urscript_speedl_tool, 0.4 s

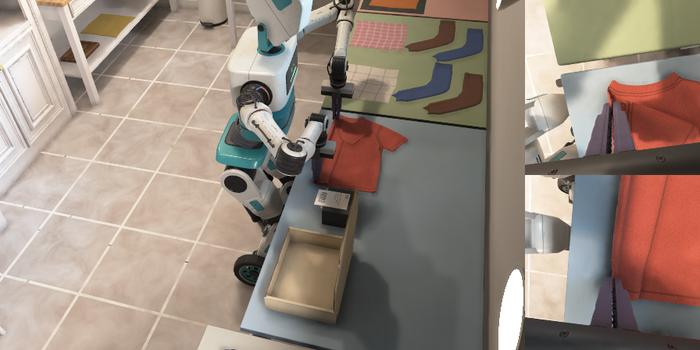R 110 1427 1465, -1 100 1, 96 1 -29, 3. L 220 1426 1824, -1 100 1, 96 1 -29, 5. Base. Camera 1452, -5 69 72, 100 7 0

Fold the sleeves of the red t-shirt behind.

speedl(in_tool([0.000, -0.013, 0.000, 0.05, 0.00, 0.00]), a=5) # right
rq_move(219) # right
speedl(in_tool([0.001, -0.013, 0.000, 0.05, -0.01, 0.00]), a=5) # left
rq_move(242) # left
set_base([0.000, 0.000, 0.000])
